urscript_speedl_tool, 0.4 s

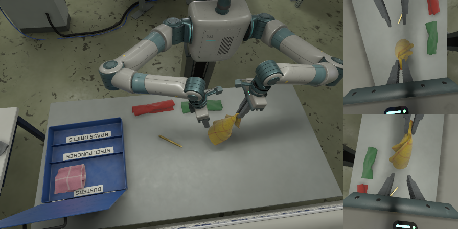R 188 868 413, 33 94 -2, 11 -6 -99, 45. L 337 827 428, -7 99 -10, -11 10 99, 10. Base. Camera 2045, 3 89 45, 100 -4 0

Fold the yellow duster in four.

speedl(in_tool([-0.116, -0.006, 0.033, 0.09, 0.44, 0.05]), a=5) # right
rq_move(160) # right
speedl(in_tool([0.001, 0.000, -0.006, -0.02, 0.01, 0.00]), a=5) # left
rq_move(244) # left
set_base([0.000, 0.000, 0.000])
